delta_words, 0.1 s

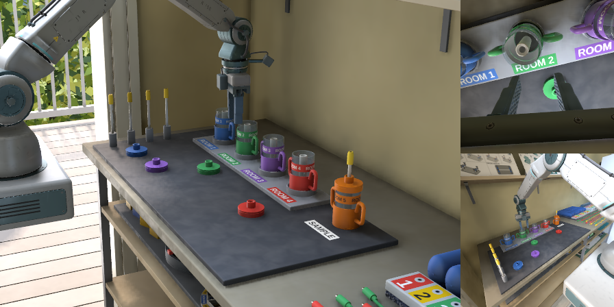R 15 513 1790, 1 100 0, 29 0 -96, 44. Base. Camera 656, 0 33 95, 100 0 0

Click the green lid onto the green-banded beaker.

R left 33 down 17 near 30 ccw 5 B500500500
